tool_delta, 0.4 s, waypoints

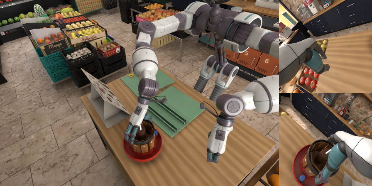R -74 779 532, -1 100 -1, -65 -2 -76, 119, tips 22 -28 144, 31 141 148, 7 140 150. L 250 763 370, 0 100 0, 38 0 93, 12, tips 21 -35 153, 23 -81 155, 8 -54 92. Base. Camera 1806, -7 68 73, 99 10 0

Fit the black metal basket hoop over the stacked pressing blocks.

R500500509t497507502i498477507m501488503 L500500500500500500499t500500500i500500500m500500500 B500500500
